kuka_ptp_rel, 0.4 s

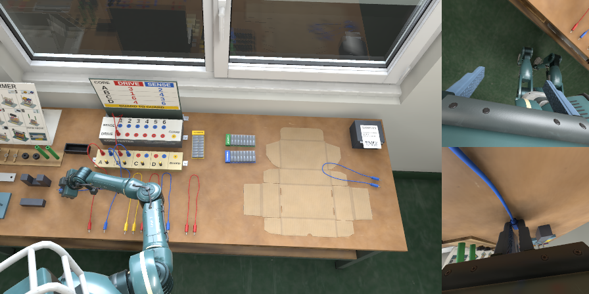R joints 71 12 -89 65 -90 39 -24, 580 84 776, 24 63 -74, -93 36 -1, 13. L joints 18 127 25 129 -34 96 -135, 225 271 1116, 0 0 -100, 0 -100 0, 110. Torso joints 314. Base. Camera -117 -360 2196, 42 -16 -89, -34 -94 1

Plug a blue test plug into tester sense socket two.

R: PTP_REL {A1 10.16, A2 2.13, A3 -3.99, A4 6.05, A5 -0.56, A6 10.85, A7 -3.65}
R: GRIP(0.0)
L: PTP_REL {A1 0.06, A2 -0.15, A3 -0.14, A4 0.30, A5 -0.15, A6 -0.18, A7 0.12}
SET_torso({t1 1.6})
